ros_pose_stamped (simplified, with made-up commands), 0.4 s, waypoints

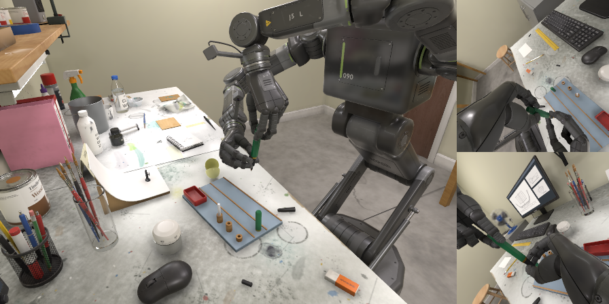R 508 -8 141, -8 97 -22, 100 9 2, 5, tips 15 36 124, 24 57 125, 7 56 125, -10 43 56, -22 42 51. L 508 16 231, -3 -23 -97, -11 -97 23, 8, tips 15 -35 125, 24 -57 126, 7 -59 126, -10 -43 57, -22 -42 52. Base. Camera 898 478 511, -48 -73 -48, -82 57 -4
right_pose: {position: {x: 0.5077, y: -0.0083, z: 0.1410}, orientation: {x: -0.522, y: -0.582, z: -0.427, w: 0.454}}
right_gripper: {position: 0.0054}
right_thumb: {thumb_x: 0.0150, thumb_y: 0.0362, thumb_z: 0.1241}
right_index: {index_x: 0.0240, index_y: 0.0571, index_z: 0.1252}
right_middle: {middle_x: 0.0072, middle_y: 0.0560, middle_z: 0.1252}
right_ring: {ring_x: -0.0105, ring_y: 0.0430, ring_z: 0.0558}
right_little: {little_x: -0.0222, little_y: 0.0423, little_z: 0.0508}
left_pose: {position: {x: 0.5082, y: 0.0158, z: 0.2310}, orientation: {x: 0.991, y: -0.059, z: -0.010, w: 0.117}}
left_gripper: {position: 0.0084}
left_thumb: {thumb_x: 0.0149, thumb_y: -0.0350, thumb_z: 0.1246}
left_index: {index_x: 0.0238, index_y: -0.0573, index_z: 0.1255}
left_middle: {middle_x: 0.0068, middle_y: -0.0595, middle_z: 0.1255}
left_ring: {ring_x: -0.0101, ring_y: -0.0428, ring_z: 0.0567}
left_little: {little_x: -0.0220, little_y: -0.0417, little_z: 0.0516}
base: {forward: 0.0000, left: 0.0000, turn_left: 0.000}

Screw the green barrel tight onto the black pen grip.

right_pose: {position: {x: 0.5070, y: -0.0072, z: 0.1420}, orientation: {x: -0.521, y: -0.583, z: -0.427, w: 0.454}}
right_gripper: {position: 0.0000}
right_thumb: {thumb_x: 0.0180, thumb_y: 0.0602, thumb_z: 0.1141}
right_index: {index_x: 0.0215, index_y: 0.0450, index_z: 0.1203}
right_middle: {middle_x: 0.0057, middle_y: 0.0447, middle_z: 0.1194}
right_ring: {ring_x: -0.0107, ring_y: 0.0432, ring_z: 0.0556}
right_little: {little_x: -0.0218, little_y: 0.0423, little_z: 0.0506}
left_pose: {position: {x: 0.5076, y: 0.0182, z: 0.2305}, orientation: {x: 0.857, y: -0.502, z: 0.044, w: 0.111}}
left_gripper: {position: 0.0000}
left_thumb: {thumb_x: 0.0169, thumb_y: -0.0485, thumb_z: 0.1207}
left_index: {index_x: 0.0228, index_y: -0.0523, index_z: 0.1235}
left_middle: {middle_x: 0.0058, middle_y: -0.0530, middle_z: 0.1235}
left_ring: {ring_x: -0.0102, ring_y: -0.0428, ring_z: 0.0568}
left_little: {little_x: -0.0217, little_y: -0.0417, little_z: 0.0516}
base: {forward: 0.0000, left: 0.0001, turn_left: 0.000}
